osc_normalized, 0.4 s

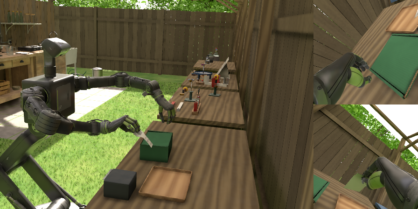R 581 -157 999, 91 4 -42, 42 2 91, 0, tips 15 38 123, 20 48 125, 5 52 124, -12 49 121, -27 48 109. L 665 161 956, 6 -1 -100, -91 41 -6, 22, tips 15 -28 124, 21 -65 126, 4 -66 125, -12 -66 121, -27 -68 110. Base. Camera 962 -1571 1514, -19 95 -25, 98 21 5

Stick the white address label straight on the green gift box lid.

[0.121, 0.563, -0.017, 0.001, -0.006, 0.016, 0.99, 0.000, 0.000, 0.000, 0.003, 0.006, 0.000, 0.000, 0.000, 0.000, 0.000, 0.000, 0.000, 0.000, 0.000, 0.000, 0.000, 0.002, 0.000, 0.000, 0.000, 0.000, 0.54, 0.000, 0.000, 0.000, 0.000, 0.000, 0.000, 0.000, 0.000, 0.000, 0.000, 0.000, 0.000, 0.000, 0.000, 0.000, 0.000, 0.000, 0.000]
